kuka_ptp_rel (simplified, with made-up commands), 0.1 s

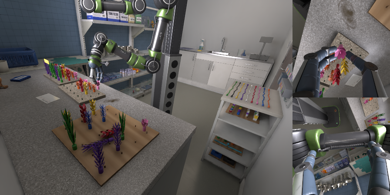R joints 0 79 129 0 111 0, 258 -223 1550, 0 0 -100, 100 0 0, 126, tips 0 -75 146, 12 74 147, -12 74 147. L joints -14 2 117 -35 -98 -125, 487 183 1023, 1 -3 -100, 61 79 -1, 20, tips 0 19 146, 12 -19 146, -12 -18 147. Torso joints 745. Base. Camera 558 1020 1324, -40 -80 -45, -91 41 6

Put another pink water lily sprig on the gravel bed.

L: PTP_REL {A1 0.00, A2 -0.49, A3 -1.04, A4 0.09, A5 1.26, A6 0.89}
L: GRIP(4.7)
